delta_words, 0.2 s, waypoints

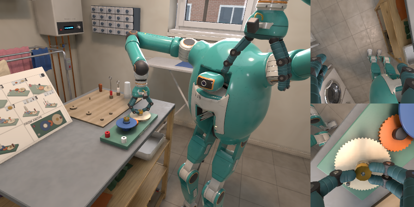R -52 488 927, 1 100 -4, -93 -1 -38, 19, tips 0 -19 128, 12 18 131, -12 17 131. L 249 135 483, 0 100 0, -65 0 76, 126, tips 0 75 145, 12 -74 147, -12 -74 147. Base. Camera 540, 2 42 91, 100 -5 0

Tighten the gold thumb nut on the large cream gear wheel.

R right 2 near 3 cw 12 tipright 1 close 15t500513494i500485491m500486492 L near 1 B500500500
